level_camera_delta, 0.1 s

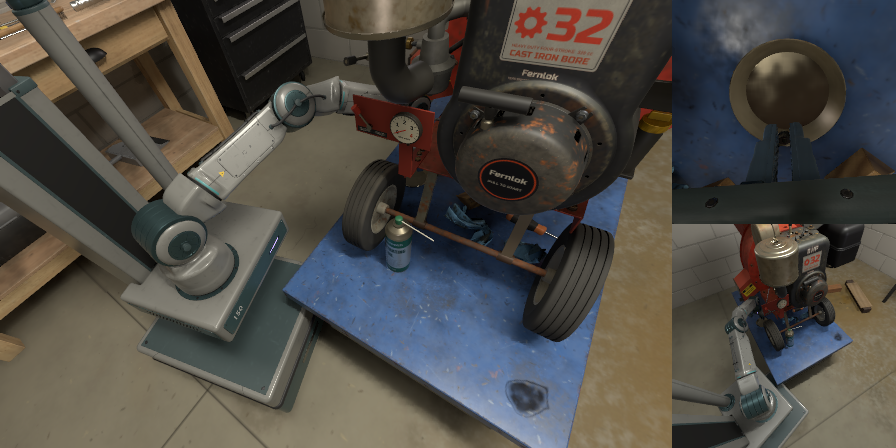R 171 717 767, 12 99 -4, 3 4 100, 10. Base. Camera 775, -12 78 61, 99 15 0

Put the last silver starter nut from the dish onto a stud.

R468497502504524496497 B500500499
